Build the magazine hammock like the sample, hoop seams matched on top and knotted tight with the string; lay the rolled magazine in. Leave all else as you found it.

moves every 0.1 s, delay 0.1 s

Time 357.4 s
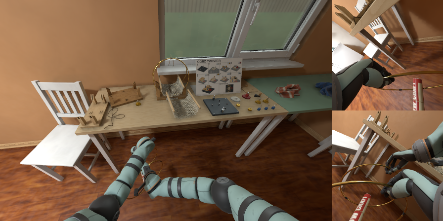C541 R465682321472594521472471592000t511548599i517535602m503537604e548612274 L456679343508600500594493466000t510457602i518460604m503456606e452619264 E500532

R501493499e498494499 L500492498e501492502
R500493499e498493500 L500493498e501492503
R500493499e498493500 L500493499e501492503
R500493499e498494500 L500492499e501492503
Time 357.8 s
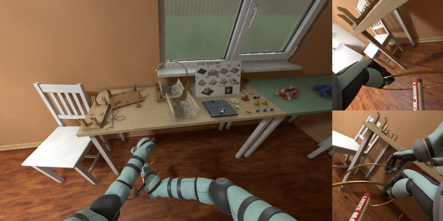C541 R465682322472594521472471592000t511548599i517535602m503537604e547612274 L456679344508600500594493466000t510457602i518460604m503456606e452619265 E500532

R501492499e499494499 L501492499e501492503
R501492499e499494499 L501492499e501492503
R501493499e498493499 L500492499e501492503
R500493499e498493499 L500492499e501492502
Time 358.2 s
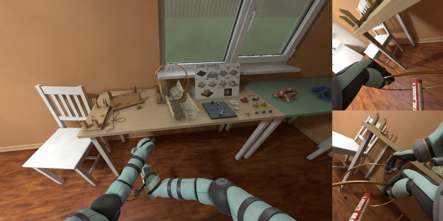C540 R465683323472594521472471592000t511548599i517535602m503537604e547612275 L456680346508600500594493466000t510457602i518460604m503456606e452619267 E500532

R500492499e498493499 L500492499e502491503
R500492499e498493499 L500492499e501491503
R501492499e498493499 L500492498e501491503
R501492499e498493500 L500492498e501492502
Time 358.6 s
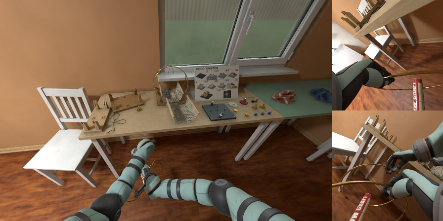C539 R465683325472594521472471592000t511548599i517535602m503537604e546612276 L456680347508600500594493466000t510457602i518460604m503456606e453618268 E500532

R501492499e498493500 L501492499e501492503
R500492499e498494499 L501492499e501491503
R500492499e498494499 L500492499e501491503
R501492499e498493499 L500492499e501491503
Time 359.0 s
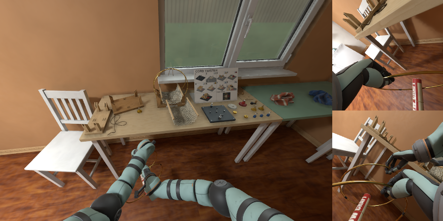C539 R465684326472594521472471592000t511548599i517535602m503537604e546612277 L456681348508600500594493466000t510457602i518460604m503456606e453618270 E500532

R501493499e498493500 L500491499e501491503
R501492499e498493499 L501491499e501491503
R500492499e498493499 L501492499e501491503
R500492499e498493499 L500492499e501491503
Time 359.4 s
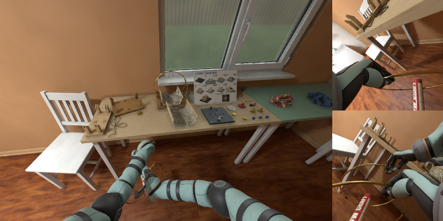C538 R465684327472594521472471592000t511548599i517535602m503537604e545612277 L456681350508600500594493466000t510457602i518460604m503456606e454617271 E500532

R501492499e498493499 L500492499e501492502
R501492499e499493499 L500491499e501491503
R500492499e498493499 L500491498e501491503
R500492498e498493499 L500492498e501491503
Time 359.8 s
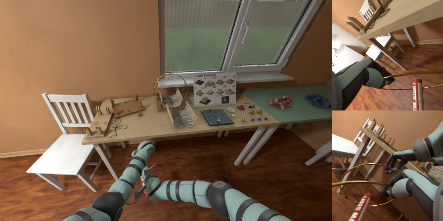C538 R466684329472594521472471592000t511548599i517535602m503537604e545611278 L456682351508600500594493466000t510457602i518460604m503456606e454616273 E500532

R501492498e498493499 L500492499e501491503
R501492499e498493500 L500491499e501491503
R500492499e498493499 L501492499e500491503
R500492499e498494499 L501492498e500491503
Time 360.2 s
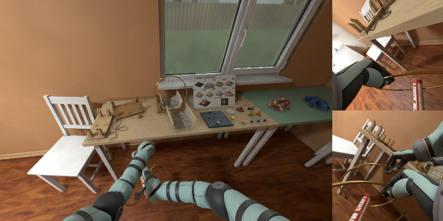C537 R465685330472594521472471592000t511548599i517535602m503537604e544612279 L456682352508600500594493466000t510457602i518460604m503456606e454616274 E500532

R501492499e498494499 L500491498e501491502
R501492499e499493500 L500492499e501491503
R501492499e498493500 L500492499e501491503
R501492499e498493499 L500491499e501491503
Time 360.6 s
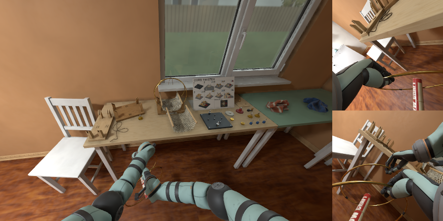C537 R465685331472594521472471592000t511548599i517535602m503537604e544612279 L456682353508600500594493466000t510457602i518460604m503456606e455616276 E500532

R501492499e498493499 L500491499e500491503
R500492499e498494499 L500492499e500491503
R500492499e498494499 L500491499e501491503
R501492499e498493500 L501491499e501491503
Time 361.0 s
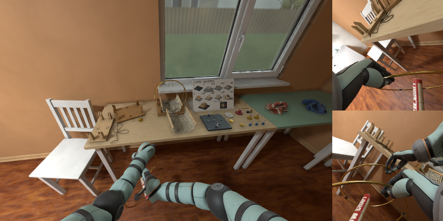C536 R465685332472594521472471592000t511548599i517535602m503537604e543611280 L456683354508600500594493466000t510457602i518460604m503456606e455615277 E500532

R501492499e498493500 L501492498e501491503
R500492499e498493499 L500492498e500491503
R500492499e498493499 L500491499e500491503
R501492499e499493499 L500491499e501491503
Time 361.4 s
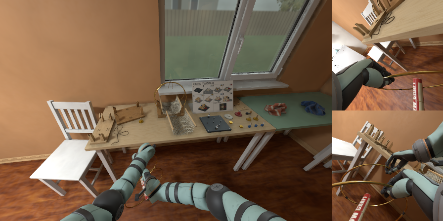C536 R465686333472594521472471592000t511548599i517535602m503537604e543611280 L456683355508600500594493466000t510457602i518460604m503456606e455614278 E500532

R501492499e499494499 L500492498e501491503
R501492499e498493499 L500492498e501491503
R500492498e498493500 L500491499e501491503
R500491499e499494500 L501491499e500491503
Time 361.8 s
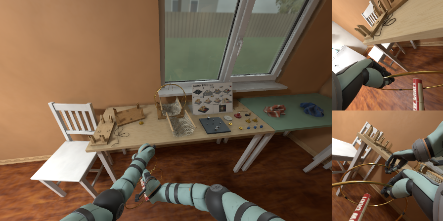C535 R466686334472594521472471592000t511548599i517535602m503537604e542612281 L456683357508600500594493466000t510457602i518460604m503456606e455614279 E500532

R501492499e499494500 L501492498e500491503
R501492499e498494500 L500492498e501491503
R500492499e498494499 L500492498e501491503
R501492499e498494499 L500492499e500491503
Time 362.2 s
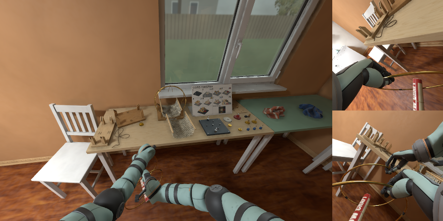C535 R466686335472594521472471592000t511548599i517535602m503537604e542611281 L456683357508600500594493466000t510457602i518460604m503456606e455613280 E500532

R501492499e499494500 L500491499e500491503
R501493499e498494500 L500491499e501491503
R501493499e498494500 L501492499e501491503
R501492499e499494500 L501492498e500491503
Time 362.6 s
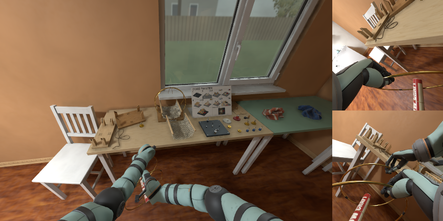C535 R466687336472594521472471592000t511548599i517535602m503537604e541612281 L456684358508600500594493466000t510457602i518460604m503456606e456613282 E500532

R500492499e498494500 L500492498e500492503
R500492498e498494500 L500492499e501491503
R500492498e499494500 L500492499e501491503
R501492499e498494499 L500492498e500492503
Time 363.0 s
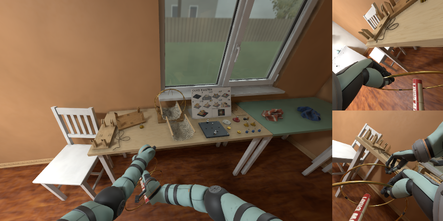C534 R465687337472594521472471592000t511548599i517535602m503537604e541611282 L456684359508600500594493466000t510457602i518460604m503456606e456612283 E500532

R501493499e498495499 L500492498e500492503
R500493499e498495500 L500492498e501492503
R500493499e498494500 L501492499e501492503
R501493499e499494500 L501492499e501491503
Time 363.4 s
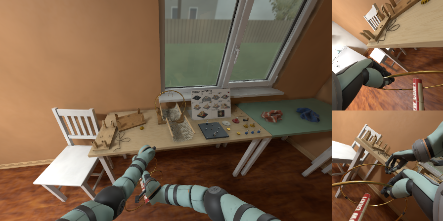C534 R465687337472594521472471592000t511548599i517535602m503537604e541611282 L456684360508600500594493466000t510457602i518460604m503456606e456611284 E500532

R501493499e499495500 L500492498e500492503
R501492498e499495500 L500492498e500492503
R501493498e499495500 L500493498e500492503
R501493499e498495500 L501492498e501492503
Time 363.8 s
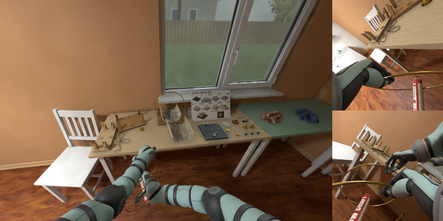C534 R466687338472594521472471592000t511548599i517535602m503537604e540611282 L456684360508600500594493466000t510457602i518460604m503456606e456611285 E500532

R500493499e498495500 L500492498e501492503
R500493499e498495500 L500492499e500492503
R501493499e499495500 L500493499e500492503
R501493499e499495500 L500493498500499500500e500492503
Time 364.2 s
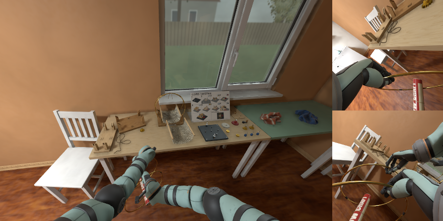C534 R465687339472594521472471592000t511548599i517535602m503537604e540611282 L456684361508600500594493466000t510457602i518460604m503456606e456610285 E500532

R501493499e499495500 L501492498e501492503
R501493498e499495500 L501492499e501493502
R501494498e499495500 L501493499e500493502
R501494499e498495499 L500493498e500493502
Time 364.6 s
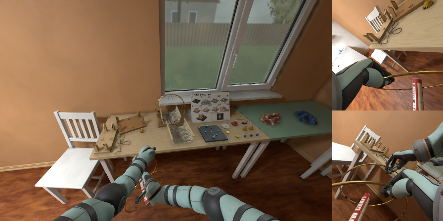C533 R466687339472594521472471592000t511548599i517535602m503537604e540611283 L456684361508600500594492467000t510457602i518460604m503456606e456609286 E500532

R500493499e498495499 L500493498e500493502
R500493499e498495499 L500493498e500493502
R501494499e499496500 L500493498e500494502
R501494499e499495500 L500493498e500493502
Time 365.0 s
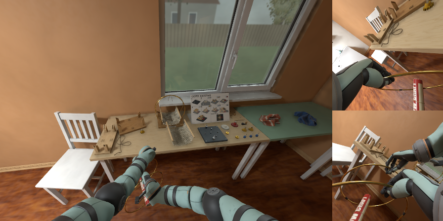C533 R465688339472594521472471592000t511548599i517535602m503537604e540611283 L456685362508600500594492467000t510457602i518460604m503456606e456609287 E500532

R501494499e499495500 L500493499e500493502
R501493498e499496500 L500493499e500493502
R500494498e499496500 L500494498e500494502
R501494499e498496500 L501493498e500494502
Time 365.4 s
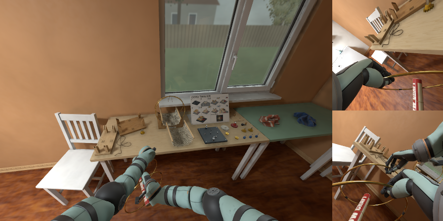C533 R466688340472594521472471592000t511548599i517535602m503537604e540611283 L456685362508600500594492467000t510457602i518460604m503456606e456608288 E500532

R501494499e499496500 L501493498e501494502
R501494499e499496500 L500494498e501494502
R500494499e498496500 L500494498e500494502
R500494498e498496500 L501493499e500494502
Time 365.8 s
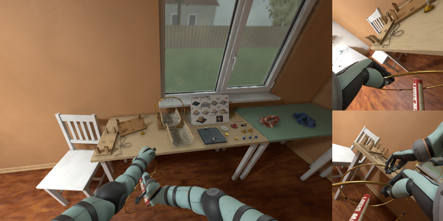C533 R466688340472594521472471592000t511548599i517535602m503537604e539611283 L456685362508600500594493467000t510457602i518460604m503456606e457608288 E500532

R501494498e499496500 L500493499e500494502
R501494499e499497500 L500494498e500494502
Re498497500 L500494498e500495502
R501495499 L500494498e500495502
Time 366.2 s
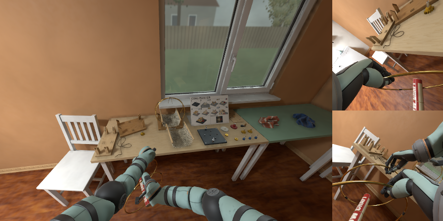C533 R466688340472594521472471592000t511548599i517535602m503537604e539611283 L456685362508600500594493467000t510457602i518460604m503456606e457608288 E500532

R501494499 L501494499e500495502
R501494499 L501494499e500494502
R500495499 L500495498e500495502
R500495499 L500494498e500495501
